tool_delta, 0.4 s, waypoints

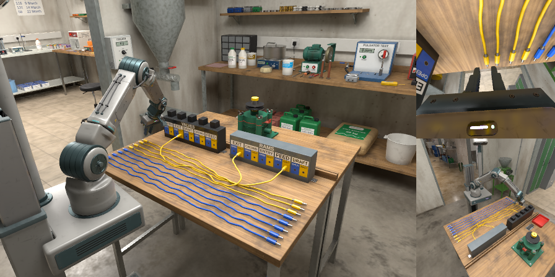R -348 598 1443, -39 87 31, -65 -2 -76, 22. Base. Camera 664, -1 41 91, 100 4 0

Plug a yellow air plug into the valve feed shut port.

R487501517500499498500 B500500500
